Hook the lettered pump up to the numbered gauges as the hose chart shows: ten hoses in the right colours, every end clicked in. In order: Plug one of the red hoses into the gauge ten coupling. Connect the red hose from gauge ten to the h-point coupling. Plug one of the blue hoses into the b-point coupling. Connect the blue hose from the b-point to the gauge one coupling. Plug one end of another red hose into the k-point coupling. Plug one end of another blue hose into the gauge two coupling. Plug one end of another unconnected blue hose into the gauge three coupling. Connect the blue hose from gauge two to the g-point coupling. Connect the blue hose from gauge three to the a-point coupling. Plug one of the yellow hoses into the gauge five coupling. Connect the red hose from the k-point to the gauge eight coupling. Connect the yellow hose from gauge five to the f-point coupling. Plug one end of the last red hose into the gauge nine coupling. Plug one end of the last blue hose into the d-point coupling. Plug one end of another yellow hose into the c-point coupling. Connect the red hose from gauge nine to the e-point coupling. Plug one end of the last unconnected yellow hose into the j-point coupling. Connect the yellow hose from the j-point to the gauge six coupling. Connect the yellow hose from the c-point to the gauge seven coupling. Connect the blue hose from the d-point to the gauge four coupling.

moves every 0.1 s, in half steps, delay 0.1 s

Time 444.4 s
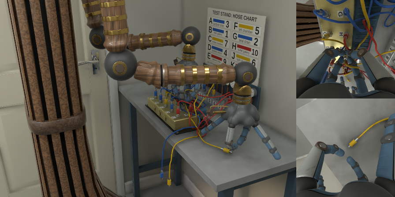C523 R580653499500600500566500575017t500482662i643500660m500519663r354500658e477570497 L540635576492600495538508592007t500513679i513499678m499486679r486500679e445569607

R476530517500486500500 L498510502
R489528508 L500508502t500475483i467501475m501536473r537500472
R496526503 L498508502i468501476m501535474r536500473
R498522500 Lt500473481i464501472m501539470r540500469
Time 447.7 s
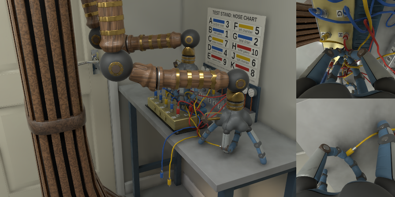C523 R576659502500600500559500581000t500492660i624500674m500508659r380500675e473570496 L540637576492600495538507592007t500513678i513498677m498486679r486500679e444569607

Rt500503498i500500499m500495497r502500501
Rt500501500i504500497m500499500r494500498
R496496503i507500495r488500494
R495474505i510500494r486500492 L498490500
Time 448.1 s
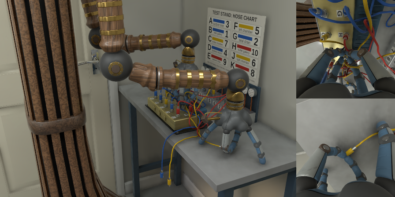C523 R576659502500600500559500581000t500490662i623500673m500508660r379500675e473570496 L540637576492600495538507592007t500513678i513498677m498486679r486500679e444569607

R493448509502502500500t500502499i509500494r489500493 L496482501
R487438508504512501500i508500495r492500495 L496478503
R480442505506522503500m500498499r495500496 L496478503
R480456503511530505500t500503498i504500498m500497498r496500498 L498480500
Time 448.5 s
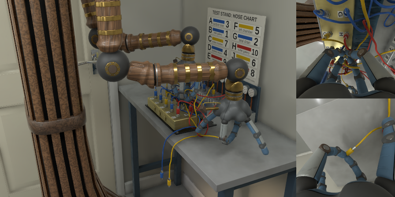C523 R574648503500600502564499577000t500490662i634500667m500509661r366500667e470570495 L539634577492600495538507592007t500513678i513498677m498486679r486500679e444569607

R478472499513534506500m500496497r498500499 L498482500
R477478497511534507500t500504497i499500500m500495496 L498488500
R477480497511534505500i502500499m500494496r498500498
R478480499511534505500t500505497i501500499m500493495
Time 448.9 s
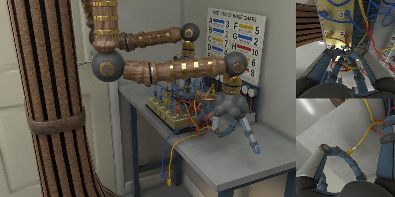C523 R569642503498599510582496558000t500490662i635500666m500509661r364500666e467570494 L540631576492600495538507592007t500513678i513498677m498486679r486500679e444569607

R475480497511534507500t500505496i499500501m500492494r497500497
R477478497513534504500t500506496m500491494
R477480497513534504500t500506495i497500502m500490492r497500497
R475480497511534505500
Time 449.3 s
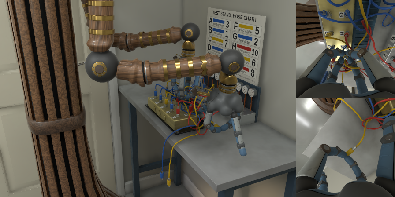C523 R565637503499598520594495533000t500491662i635500666m500509662r366500668e462570492 L540631576492600495538507592007t500513678i513498677m498486679r486500679e445569607

R475480497511534505500t500507494i498500501m500489491r496500497
R475480497511532507500i497500502m500488490
R477480497513532504500
R478482499511530505500t500508493i497500502m500487489
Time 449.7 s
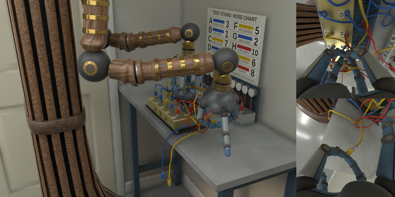C523 R560633502501596528600497507000t500491662i633500668m500509662r366500667e456569492 L539631576492600495538507592007t500513678i513498677m498486679r486500679e445569607

R480484499509526505500t500509493i497500502m500486489r498500498
R486488500506520503500t500509492m500485487
R490492499504514501500
R494494501504506499500t500510491i497500502m500484486r497500498
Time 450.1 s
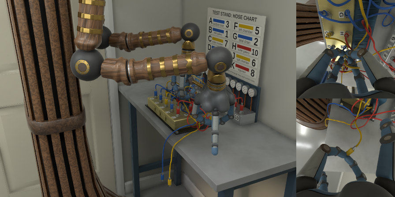C523 R557630502504594533599500488000t500491662i630500670m500509661r368500669e451568492 L539631576492600495538507592007t500513678i513498677m498486679r486500679e445569607

Rt500509492i495500503m500485487r498500499
Rt500507494i494500504m500488490r500499500
Ri494500503r503500502
Ri495500503 L496502501
